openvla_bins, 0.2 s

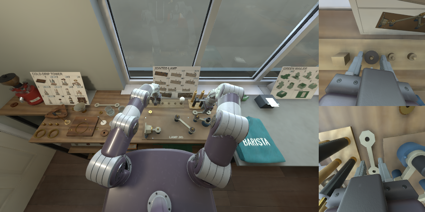R 379 36 914, 1 51 86, 2 86 -51, 36. L -29 -37 998, 3 43 90, 98 15 -10, 50. Base. Head 0 54. Camera 821, 0 -58 -81

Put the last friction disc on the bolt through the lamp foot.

128 128 128 128 128 128 97 128 128 128 128 128 128 136 128 128 128 128 128
